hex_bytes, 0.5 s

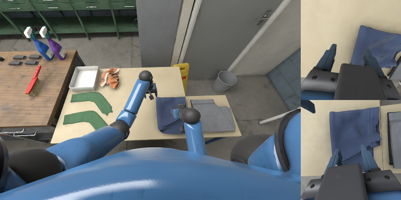R 167 693 302, -7 87 49, 99 0 13, 50. L 3 742 446, 13 99 6, 99 -13 6, 70. Base. Camera 1685, 0 88 48, 100 0 0

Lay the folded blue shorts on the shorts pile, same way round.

80080080080080080077F7F08E68258008008004058108E4804
